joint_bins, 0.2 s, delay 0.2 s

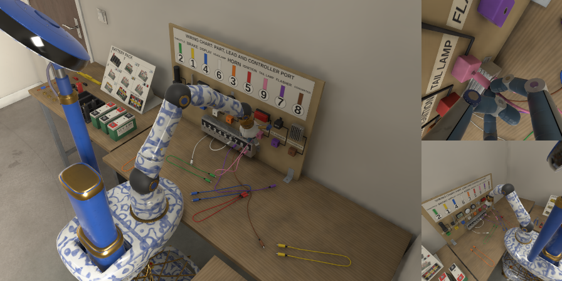R joints -3 30 -20 98 30 32 144, 629 -103 174, 43 0 -90, -90 -1 -43, 15, tips 0 28 103, 8 2 134, -9 2 134. Torso joints 525. Base. Camera -414 -755 1236, 56 50 -66, 67 -74 1

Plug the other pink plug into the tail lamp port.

128 129 128 126 128 129 128 1 128 128 128 128 128 128 128 128 128 128 128 128 128
